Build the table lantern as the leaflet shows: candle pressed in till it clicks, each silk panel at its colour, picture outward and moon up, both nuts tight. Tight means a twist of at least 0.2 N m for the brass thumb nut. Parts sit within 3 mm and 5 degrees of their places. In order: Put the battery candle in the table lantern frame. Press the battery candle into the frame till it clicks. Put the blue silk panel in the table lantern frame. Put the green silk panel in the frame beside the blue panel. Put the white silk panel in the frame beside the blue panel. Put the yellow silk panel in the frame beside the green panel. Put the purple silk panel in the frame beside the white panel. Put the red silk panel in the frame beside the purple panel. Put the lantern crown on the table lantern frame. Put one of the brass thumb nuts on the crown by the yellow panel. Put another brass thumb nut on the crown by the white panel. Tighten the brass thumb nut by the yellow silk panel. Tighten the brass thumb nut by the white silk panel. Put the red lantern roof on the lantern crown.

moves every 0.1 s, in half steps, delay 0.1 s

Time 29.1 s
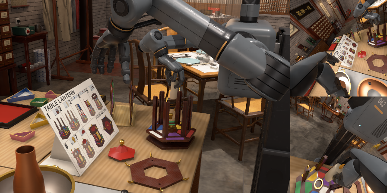C519 R535611601502600507579503439021t517527623i525568625m506562624r486543556e573567669 L480557464500600500556500417096t517513622i529395624m506393624r482393621e569545424

R502604499t505536484i498477491m500486493
R500606500 L500500500
R500596500
R500576500
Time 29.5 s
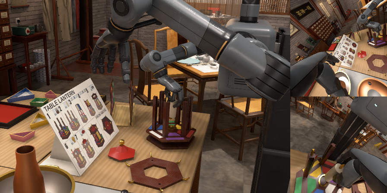C519 R535634601503600508579503439021t517528623i525568625m506562624r486543556e574575666 L480557464500600500556500417096t517513622i529395624m506393624r482393621e569545424

R500550500
R502522499
R502504499t505534486i498477492
Rt505531488i498479493m500488495
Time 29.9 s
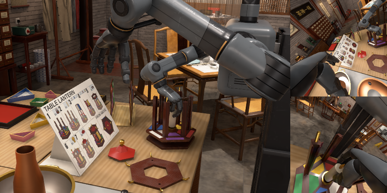C519 R535640601502600508579503439021t517528623i525568625m506562624r486543556e574578665 L480557464500600500556500417096t517513622i529395624m506393624r482393621e569545424

Rt504525491i498482494m500491496
hold
R498502501
R498506501
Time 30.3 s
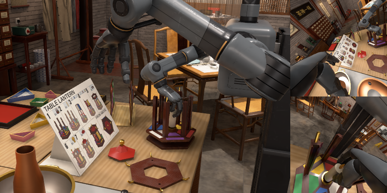C519 R535641601502600508579503439021t517527623i525568625m506562624r486543556e574578665 L480557464500600500556500417096t517513622i529395624m506393624r482393621e569545424

R500508500498502501500
R500510500
R501510502
R502510499
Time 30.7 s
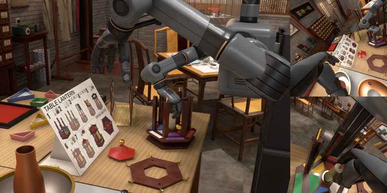C519 R535643601502600507579503439021t517527623i525568625m506562624r486543556e575579665 L480557464500600500556500417096t517513622i529395624m506393624r482393621e569545424

R500510500
R500510500
R500510500
R502510499
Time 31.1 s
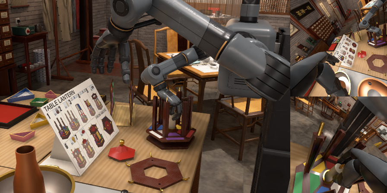C519 R535645601502600507579503438021t517527623i525568625m506562624r486543556e575579665 L480557464500600500556500417096t517513622i529395624m506393624r482393621e569545424

R502510499
R501512502t504529489i498480493m500490495
R501516502t505533487i498478492m500489495
R501520502t505536485i498477491m500487494
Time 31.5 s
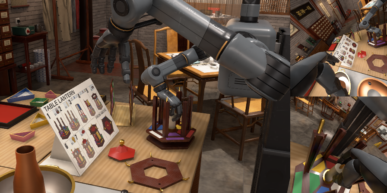C519 R535646601502600507579503439021t517527623i525567624m506561623r486543556e575580664 L480557464500600500556500417096t517513622i529395624m506393624r482393621e569545424

R501524502
R498500501t504538484i498480494m500486494
R501500502
hold
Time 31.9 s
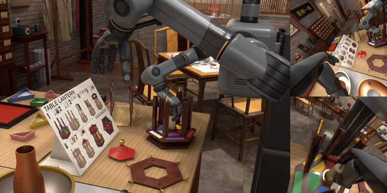C519 R534645601502600507579503439020t516528623i525569625m506562624r486543556e574580664 L480558464500600500556500417096t517513622i529395624m506393624r482393621e570545424

Rt505536484i498478492m500484491
hold
hold
R503496503
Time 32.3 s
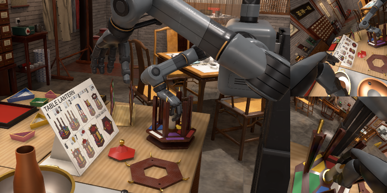C519 R534645601502600507579503438020t516528623i525568625m506562624r486543556e574580664 L480557464500600500556500417096t517513622i529395624m506393624r482393621e569545424

R503486503
R501482502t505534486i498480494m500486493
R500482500t504527490i499483495m500489494r500501499
Rt504526491i499484495m500489495
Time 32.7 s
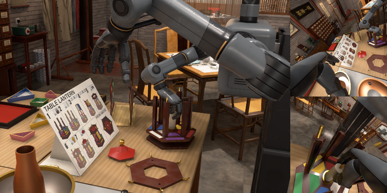C519 R535642601502600507579503439021t516528623i525569625m506562624r486543556e575578665 L480557464500600500556500417096t517513622i529395624m506393624r482393621e569545424

R500496500
Rr500500501
hold
hold
R498498501500498500500
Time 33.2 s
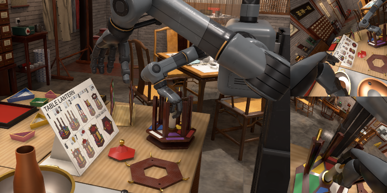C519 R535642601502600507579503439021t517528623i525569625m506562624r486543557e575578665 L480557464500600499556500417096t517513622i529395624m506393624r482393621e569545424

hold
R497504499
R500508500
R500510500
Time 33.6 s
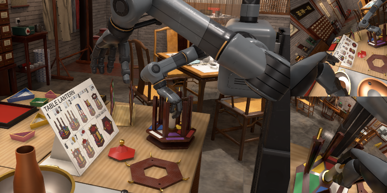C519 R534643601502600507579503439021t517528623i525569625m506562624r486543557e574578665 L480557464500600500556500417096t517513622i529395624m506393624r482393621e569545424

R500512500
R500512500
R502510499
R502510499
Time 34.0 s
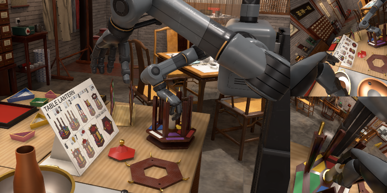C519 R534645601502600507579503439021t517528623i525569625m506562624r486543557e574579664 L480557464500600500556500417096t517513622i529395624m506393624r482393621e569545424

R501512502
R501514502t505528490i498482495
R501516502t505532488i498481494m500487494
R501520502t505535485i498479493m500486493
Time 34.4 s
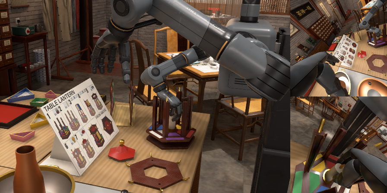C519 R534646601502600507579503439021t517528623i525568625m506562623r486543557e574580664 L480557464500600500556500417096t517513622i529395624m506393624r482393621e569545424

R502526504t505537484i498478493m500485493
R498500501500500500500i498479493
R501500502
hold
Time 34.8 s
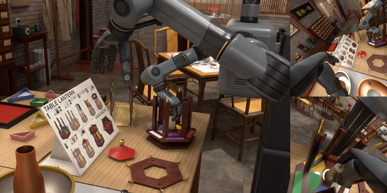C519 R534645601501600506579503439020t517528623i525569625m506561623r486543557e574580664 L480558464500600500556500417096t517513622i529395624m506393624r482393621e570545424

hold
hold
hold
hold
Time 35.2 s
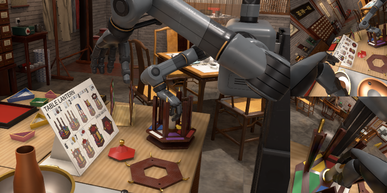C519 R534645601501600506579503439020t517528623i525569625m506561623r486543557e574580664 L480557464500600500556500417096t517513622i529395624m506393624r482393621e569545424

R502504504
R502508504
R502510504
R501514502
R501516502
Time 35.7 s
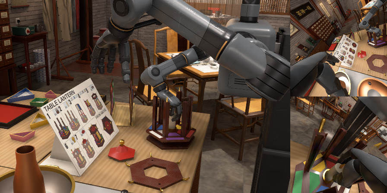C519 R534646601501600506579503439020t517528623i525569625m506561623r486543557e574580664 L480557464500600500556500417096t517513622i529395624m506393624r482393621e569545424

R502520504
R502524504
R502526504
R502528504
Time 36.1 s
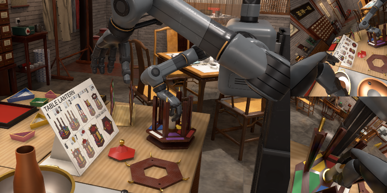C519 R534646601501600506579503439020t517528623i525568624m506561623r486543557e574580664 L480557464500600500556500417096t517513622i529395624m506393624r482393621e569545424

R502530504
hold
R497500503500500500500
hold
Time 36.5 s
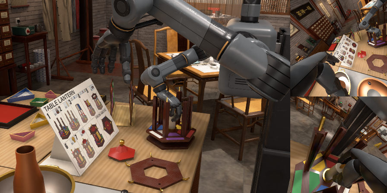C519 R534646601501600506579503439020t517528623i526569625m506561623r486543557e574580664 L480558464500600500556500417096t517513622i529395624m506393624r482393621e570545424

hold
R500504500
hold
hold
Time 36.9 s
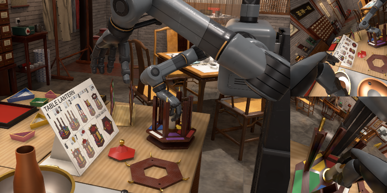C519 R534646601501600506579503439020t517528623i526569625m506561623r486543557e574580664 L480557464500600500556500417096t517513622i529395624m506393624r482393621e569545424

R499496503
R499488503
R498482501t504533486i498479494m500487494
R500482500t503526490i499483495m500490495r500500499
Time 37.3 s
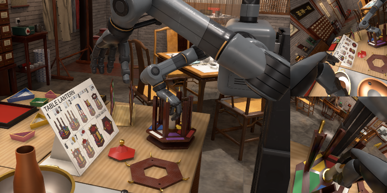C519 R534644601501600506579503439020t517529623i526569625m506561623r486543557e574579665 L480557464500600500556500417096t517513622i529395624m506393624r482393621e569545424

R500488500t502525491m500491495
hold
hold
R500500500
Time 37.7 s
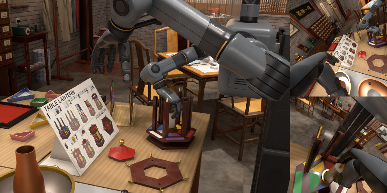C519 R534642601501600506579503439020t517528623i526569625m506561623r486543556e574578665 L480557464500600500556500417096t517513622i529395624m506393624r482393621e569545424

hold
R504498498
R504500500499500503500
R504504500
R503508501
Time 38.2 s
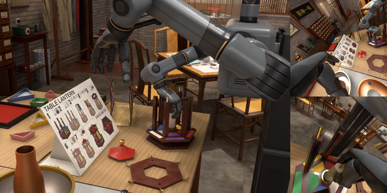C519 R534642601500600506579504439020t517528623i526569625m506561623r486543556e575578665 L480557464500600500556500417096t517513622i529395624m506393624r482393621e569545424

R500510500
R500512500
R500512500
R500512500
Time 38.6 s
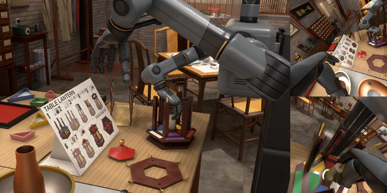C519 R534645601500600506579503439020t517528623i526569625m506561623r486543556e575579665 L480557464500600500556500417096t517513622i529395624m506393624r482393621e569545424

R502510499
R500510500
R501514502t504529489i498481495m500489495r500500501
R501518502t505533487i498479494m500487494
